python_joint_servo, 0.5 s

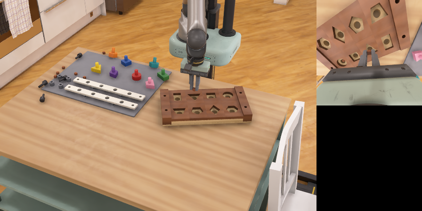R joints -21 29 3 106 -2 45 17, 499 191 96, 0 0 -100, 12 -99 0, 12. Torso joints 480. Camera 1871 694 1098, -72 -35 -60, -43 90 -1
arm.servo_j([-0.359, 0.499, 0.045, 1.853, -0.031, 0.791, 0.300])
arm.gripper.move(0.012)
torso.move(0.480)

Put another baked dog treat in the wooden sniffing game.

arm.servo_j([-0.507, 0.642, 0.123, 1.623, -0.090, 0.882, 0.277])
arm.gripper.move(0.009)
